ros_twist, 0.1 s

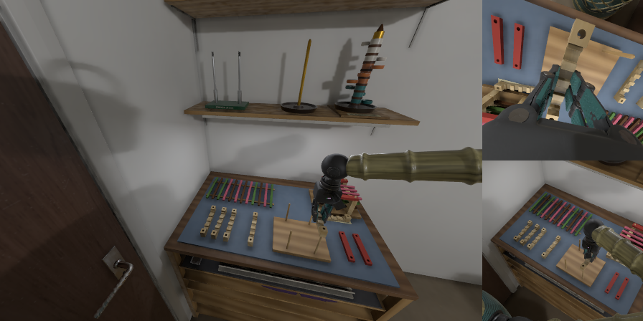R 551 -371 176, 0 0 -100, 31 95 0, 22. Base. Camera 140 -11 694, 86 -9 -51, -11 -99 0

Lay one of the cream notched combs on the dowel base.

twist: {linear: {x: -0.012, y: -0.010, z: -0.040}, angular: {x: 0.00, y: 0.00, z: 0.00}}
gripper: {position: 0.018}
cmd_vel: {linear: {x: 0.000, y: 0.000}, angular: {z: 0.00}}
